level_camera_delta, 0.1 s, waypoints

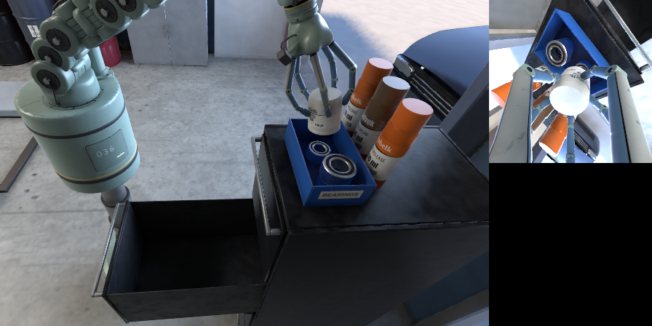R 215 341 531, 46 88 -12, 6 10 99, 69, tips 0 -40 191, 40 -13 191, 24 33 191, -24 33 191, -39 -13 191. Camera 1163, 6 72 69, 100 -8 0

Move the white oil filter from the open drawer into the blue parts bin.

R520530500500500500486t500540486i450514480m472454480r530460480l549512480
